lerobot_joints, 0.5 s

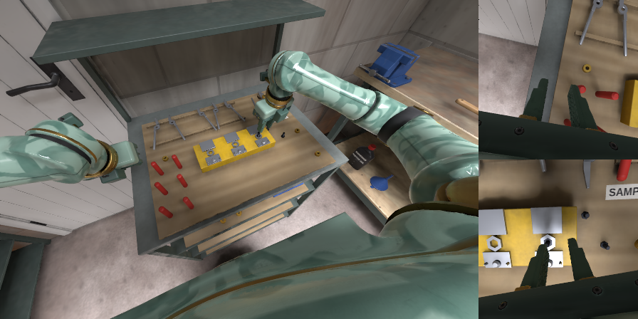R joints 63 50 -51 113 105 -120 78, 498 -251 89, 19 5 -98, 24 -97 0, 28. L joints 107 45 -106 131 84 -95 124, 474 168 120, 50 2 -87, 5 -100 0, 30. Torso joints 280. Base. Camera 156 -25 483, 52 -20 -83, -36 -93 0
{"right_j1.pos": 62.5, "right_j2.pos": 50.1, "right_j3.pos": -51.2, "right_j4.pos": 112.9, "right_j5.pos": 105.4, "right_j6.pos": -119.6, "right_j7.pos": 77.5, "right_grip.pos": 26, "left_j1.pos": 107.0, "left_j2.pos": 44.8, "left_j3.pos": -106.3, "left_j4.pos": 131.3, "left_j5.pos": 84.4, "left_j6.pos": -95.0, "left_j7.pos": 123.7, "left_grip.pos": 27, "t1.pos": 280.4, "forward.pos": 0.0, "left.pos": 0.0, "turn_left.pos": 0.0}

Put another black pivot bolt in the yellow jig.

{"right_j1.pos": 54.4, "right_j2.pos": 58.5, "right_j3.pos": -45.3, "right_j4.pos": 110.6, "right_j5.pos": 101.3, "right_j6.pos": -113.0, "right_j7.pos": 73.4, "right_grip.pos": 26, "left_j1.pos": 107.1, "left_j2.pos": 44.8, "left_j3.pos": -106.3, "left_j4.pos": 131.3, "left_j5.pos": 84.4, "left_j6.pos": -95.0, "left_j7.pos": 123.7, "left_grip.pos": 27, "t1.pos": 280.1, "forward.pos": 0.0, "left.pos": 0.0, "turn_left.pos": 0.0}
